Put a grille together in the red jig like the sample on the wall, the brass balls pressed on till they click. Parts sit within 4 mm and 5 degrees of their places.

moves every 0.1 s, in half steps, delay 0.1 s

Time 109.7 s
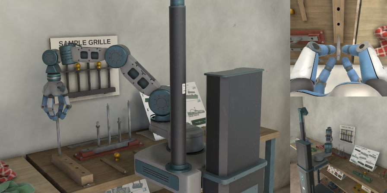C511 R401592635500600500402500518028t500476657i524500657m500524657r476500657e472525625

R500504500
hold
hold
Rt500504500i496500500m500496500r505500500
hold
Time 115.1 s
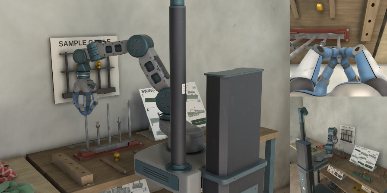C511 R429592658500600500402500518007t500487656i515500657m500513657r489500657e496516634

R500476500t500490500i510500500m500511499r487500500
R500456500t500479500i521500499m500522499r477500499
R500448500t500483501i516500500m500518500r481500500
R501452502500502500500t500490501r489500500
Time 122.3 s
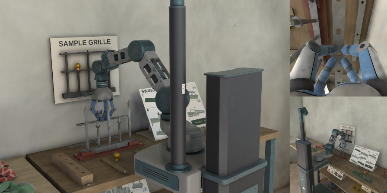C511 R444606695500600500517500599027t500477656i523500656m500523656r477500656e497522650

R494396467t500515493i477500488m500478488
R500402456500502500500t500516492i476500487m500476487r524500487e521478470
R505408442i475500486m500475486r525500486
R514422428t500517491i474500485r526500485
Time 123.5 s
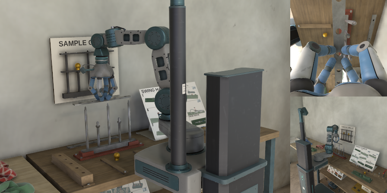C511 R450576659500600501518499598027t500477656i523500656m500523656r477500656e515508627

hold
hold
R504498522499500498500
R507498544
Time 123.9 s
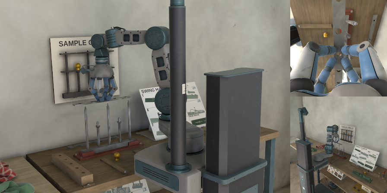C511 R451576659500600500517500598027t500477656i523500656m500523656r477500656e515508627

R512500561
R513502562499500498500
R510500552
R506500535
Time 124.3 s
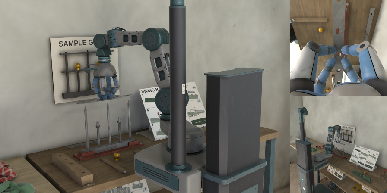C511 R453576672501600499517501598027t500477656i523500656m500523656r477500656e513509632

R505504516
R501510504
R500516500
R500518500
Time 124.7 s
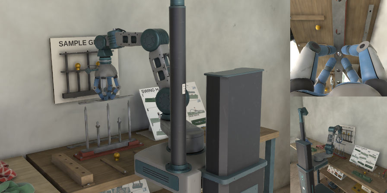C511 R453578675501600499517501598027t500477656i523500656m500523656r477500656e512510634

R502518499
R502518499
R500520500
R500520500
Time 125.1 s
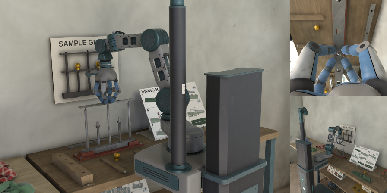C511 R454583675501600499517500598027t500477656i523500656m500523656r477500656e512510634

R500524500
R500530500
R500540500
R502546499
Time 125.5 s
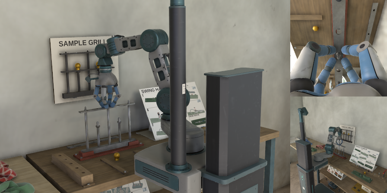C511 R453589675501600499517500598027t500477656i523500656m500523656r477500656e511510635

R502548499
R500546500
R500540500
R500532500
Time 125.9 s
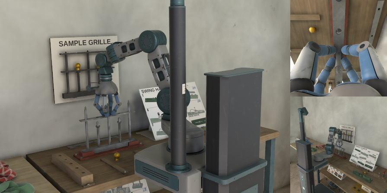C511 R453599675502600499517501598027t500477656i523500656m500523656r477500656e509511637

R502528499
R500526500
R500522500
R500516500
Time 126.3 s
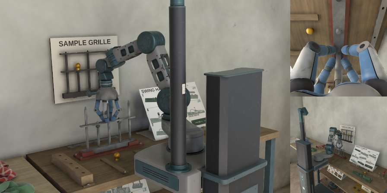C511 R453606675501600499517500598027t500477656i523500656m500523656r477500656e508512638

hold
R502500499
hold
R500500500
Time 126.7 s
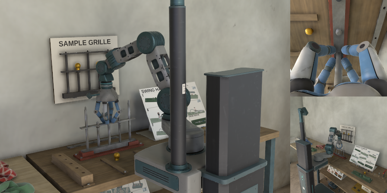C511 R453607675501600499517501598027t500477656i523500656m500523656r477500656e507513638

R500502500
Rt500514492i477500487m500477487r523500487
Rt500500499i495500497m500495497r505500497
Rt500490501i509500501m500509501r491500501
Rt500488502i511500502m500511502r488500502
Ri513500503m500512503r487500503
Rt500496501i506500501m500506501r494500501
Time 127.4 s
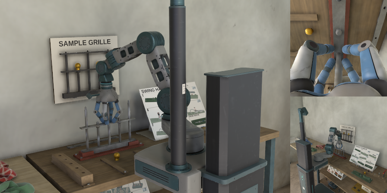C511 R453608675501600499517500598039t500470657i528500656m500528656r472500656e507513638

hold
R500496500
R500476500t500501500i499500500m500499500e511500502
R500454500
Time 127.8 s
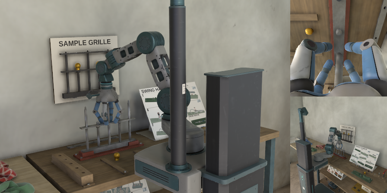C511 R454607675501600499517500598049t500466657i534500657m500534657r466500657e507513638

R501440502
R500436500
R499434498
R500434500
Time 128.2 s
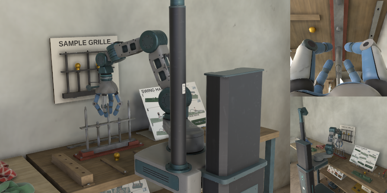C511 R453596675501600499517500598048t500467657i533500657m500533657r466500657e511511637

R500436500
R500440497
R503446483500490500500
R507458468500480500500
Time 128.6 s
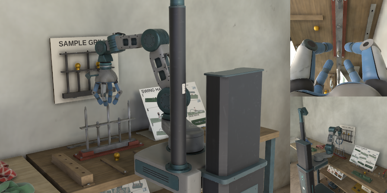C511 R453582675501600500517500598048t500467657i533500657m500533657r466500657e512510635

R511476450499470498500
R513494439499464498500
R512514442498462501500
R512530452498460501500
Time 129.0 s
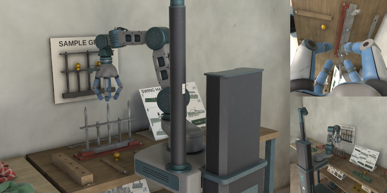C511 R455577665501600500497500600048t500467657i533500657m500533657r466500657e517508630

R510540463500460500500
R508546470500462500500
R507546473498462501500
R508546477498462501500
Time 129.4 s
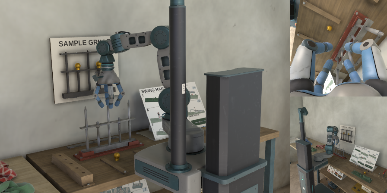C511 R458584657501600500469500595048t500467657i533500657m500533657r466500657e522507627

R506548481500462500500
R505548484500462500500
R505548484500462500500
R507548485498462501500
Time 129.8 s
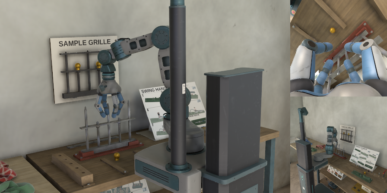C511 R459595652501600500444500583048t500467657i533500657m500533657r466500657e522507627

R507548485498462501500
R507550485500460500500
R508552484500460500500
R509552486500462500500
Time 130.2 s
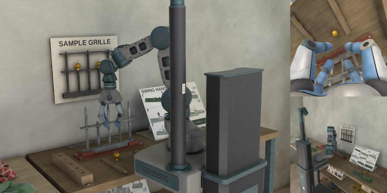C511 R460605649501600500422501563047t500467657i533500657m500533657r466500657e521508628

R512554486501462502500
R514558485501462502500
R515562484498462501500
R515566484498464501500
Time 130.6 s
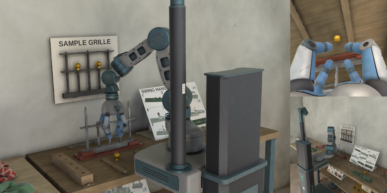C511 R463617646500600500408500539047t500467657i533500657m500533657r466500657e517509628

R512566489501472502500
R506558495501482502500
R503534498500492500500
hold
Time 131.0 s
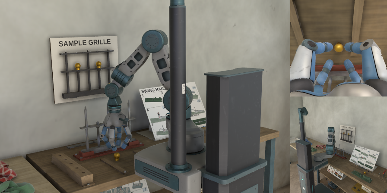C511 R465631644500600500402500518047t500467657i533500657m500533657r466500657e511511630

hold
hold
R497518500e492512506
R497536500
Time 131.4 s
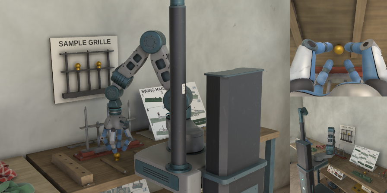C511 R465632643500600500402500517047t500467657i533500657m500533657r466500657e510512631

R500542500
R500536500
R500522500
hold
